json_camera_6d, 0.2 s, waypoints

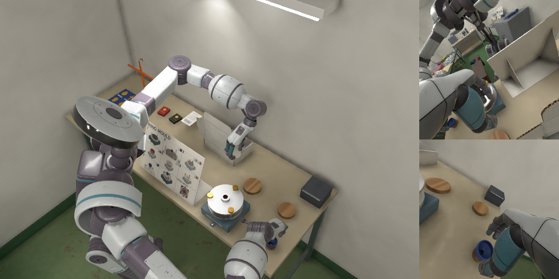R 286 454 1714, 4 68 73, 77 -48 41, 68, tips 21 14 153, 33 102 154, 9 102 154. L 131 59 1856, 4 69 72, 70 -54 47, 41, tips 21 -27 153, 34 -88 155, 9 -89 154. Base. Camera 2440, -4 -69 -72
{"right": {"position": [0.286, 0.454, 1.714], "rotation": [-0.630, -0.546, 0.552, 0.775, -0.484, 0.407], "gripper": 0.068, "thumb": [0.021, 0.014, 0.153], "index": [0.033, 0.102, 0.154], "middle": [0.009, 0.102, 0.154]}, "left": {"position": [0.131, 0.059, 1.856], "rotation": [-0.714, -0.487, 0.503, 0.699, -0.536, 0.474], "gripper": 0.041, "thumb": [0.021, -0.027, 0.153], "index": [0.034, -0.088, 0.155], "middle": [0.009, -0.089, 0.154]}, "base": [0.000, 0.000, 0.000]}

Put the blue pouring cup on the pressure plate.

{"right": {"position": [0.286, 0.463, 1.724], "rotation": [-0.630, -0.546, 0.552, 0.775, -0.484, 0.407], "gripper": 0.067, "thumb": [0.022, 0.014, 0.153], "index": [0.034, 0.102, 0.154], "middle": [0.009, 0.102, 0.154]}, "left": {"position": [0.131, 0.060, 1.856], "rotation": [-0.714, -0.487, 0.503, 0.699, -0.536, 0.474], "gripper": 0.041, "thumb": [0.022, -0.027, 0.153], "index": [0.034, -0.088, 0.155], "middle": [0.009, -0.089, 0.155]}, "base": [0.000, 0.000, 0.000]}
